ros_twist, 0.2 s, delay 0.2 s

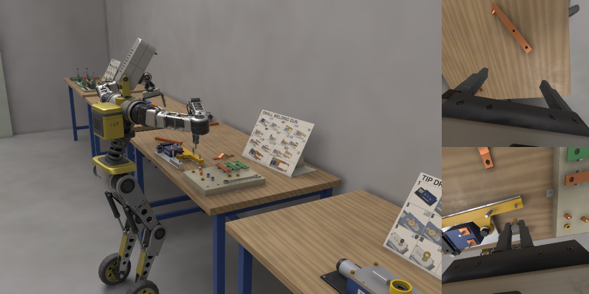R 326 -241 993, 0 0 -100, -15 -99 0, 16. L 434 383 1059, 19 -17 -97, -76 60 -26, 110. Base. Camera -924 -2087 1664, 58 76 -30, 79 -61 0

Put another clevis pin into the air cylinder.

right_twist: {linear: {x: 0.046, y: 0.229, z: 0.007}, angular: {x: 0.00, y: 0.00, z: 0.00}}
right_gripper: {position: 0.000}
left_twist: {linear: {x: 0.000, y: 0.000, z: 0.000}, angular: {x: 0.00, y: 0.00, z: 0.00}}
left_gripper: {position: 0.110}
cmd_vel: {linear: {x: 0.000, y: 0.000}, angular: {z: 0.00}}
